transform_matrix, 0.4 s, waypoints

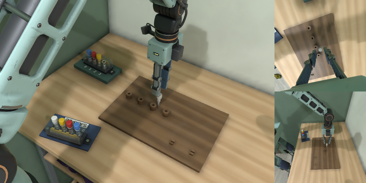R 562 -54 100, 0 0 -100, 100 -6 0, 32. Base. Camera -22 -306 676, 63 36 -69, 52 -85 3
matrix: 0.059 0.998 -0.003 0.562 0.998 -0.059 -0.003 -0.054 -0.003 -0.003 -1.000 0.100; gripper: 0.032
base: 0.000 0.000 0.000

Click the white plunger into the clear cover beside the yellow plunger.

matrix: 0.059 0.998 -0.002 0.562 0.998 -0.059 -0.007 -0.055 -0.007 -0.002 -1.000 0.071
